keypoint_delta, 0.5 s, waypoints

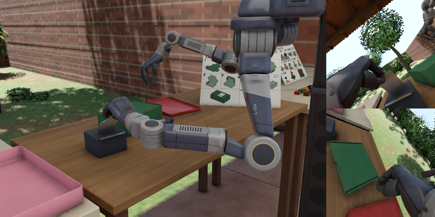R -71 303 1487, 0 100 0, -100 0 -2, 0, tips 14 43 124, 21 52 126, 4 51 125, -12 51 122, -28 53 109. L -174 316 1029, -54 47 69, 29 88 -37, 0, tips 15 -40 124, 21 -51 125, 4 -51 125, -13 -47 122, -27 -49 109. Base. Camera 1255, -1 28 96, 100 3 0

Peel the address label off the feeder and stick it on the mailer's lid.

R500500500501500499501500500t501504499i500497499m500499499r500500500l500500500 L499459500500500499500500499t502485494i499510496m500505497r500500500l500500500
